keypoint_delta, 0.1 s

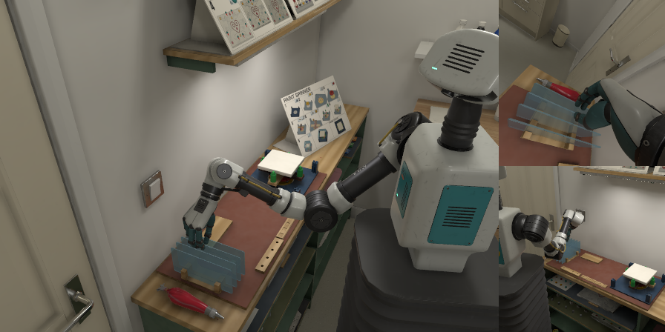R -146 817 860, -4 100 -6, -55 -7 -83, 9, tips 15 35 124, 24 59 125, 6 59 125, -10 40 66, -21 39 60. Base. Camera 970, -1 54 84, 100 1 0

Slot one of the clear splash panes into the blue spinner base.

R494501484498500497506500503t500500500i500500500m500500500r500500500l500499499 B500500500
